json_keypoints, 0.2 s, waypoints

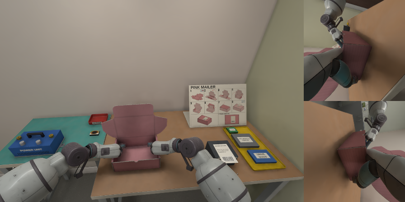R 724 70 36, 69 25 -68, -27 96 8, 4, tips 16 47 151, 31 71 154, 6 73 154. L 674 293 34, 75 6 -66, -15 98 -8, 6, tips 19 -41 153, 30 -67 154, 6 -67 155. Base. Head 9 32. Camera 193 14 686, 83 14 -53, 16 -99 0
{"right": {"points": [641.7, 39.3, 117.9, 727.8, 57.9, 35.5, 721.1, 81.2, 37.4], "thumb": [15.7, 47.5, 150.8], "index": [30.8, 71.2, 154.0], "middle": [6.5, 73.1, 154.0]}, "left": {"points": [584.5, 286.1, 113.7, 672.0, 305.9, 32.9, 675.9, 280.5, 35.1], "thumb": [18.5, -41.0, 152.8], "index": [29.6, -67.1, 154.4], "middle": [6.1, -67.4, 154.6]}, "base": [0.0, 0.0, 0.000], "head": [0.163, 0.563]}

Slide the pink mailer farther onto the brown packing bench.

{"right": {"points": [639.4, 41.9, 116.7, 726.7, 60.7, 35.6, 719.6, 85.0, 37.6], "thumb": [16.9, 46.7, 150.7], "index": [30.9, 71.3, 154.4], "middle": [6.5, 73.8, 153.9]}, "left": {"points": [583.6, 288.3, 112.8, 671.7, 308.4, 32.6, 675.7, 281.6, 34.9], "thumb": [18.2, -40.3, 152.8], "index": [29.6, -67.7, 153.9], "middle": [6.1, -68.3, 154.5]}, "base": [0.1, 0.0, 0.000]}
